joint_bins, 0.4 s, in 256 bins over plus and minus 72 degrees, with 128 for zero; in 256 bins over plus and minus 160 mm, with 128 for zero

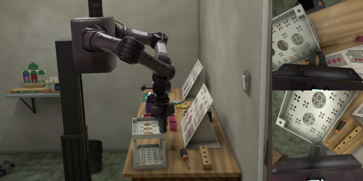R joints 85 53 -115 113 -63 -14 -164, 379 -224 194, 0 0 -100, 74 67 0, 10. L joints 76 15 -105 101 -74 -17 153, 358 10 194, 0 0 -100, 37 93 0, 10. Torso joints 932. Base. Camera 419 -1874 787, -9 97 -23, 100 8 -5

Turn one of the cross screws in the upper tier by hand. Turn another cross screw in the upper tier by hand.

120 130 139 127 123 125 210 0 139 125 116 130 138 136 49 0 127 128 128 128
